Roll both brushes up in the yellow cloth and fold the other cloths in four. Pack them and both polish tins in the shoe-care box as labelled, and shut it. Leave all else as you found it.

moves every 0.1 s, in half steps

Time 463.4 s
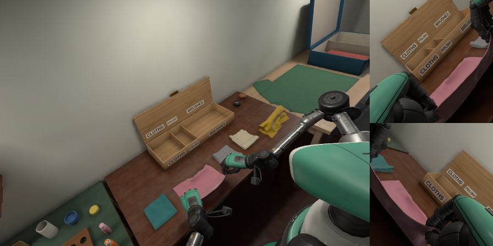C541 R521700379473595514415470544000t514546622i522553625m504554624r488549622l472552609e627631397 L481698345493595529524530408000t512459625i517450625m504451626r488453622l473451610e458644231

R509502486499500496500 L511502486496500499500
R509502488497500495500 L509502488496500499500
R507502489e498492500 L509502490
L506500493498500500500
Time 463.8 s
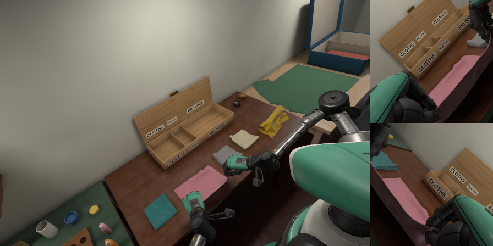C541 R523701376476596513415473544000t514546622i522554625m504554624r488549622l472552609e627631397 L483698343493596527524528407000t512459625i517450625m504451626r488453622l473451610e459644230

hold
R502500500
hold
hold
L500500500
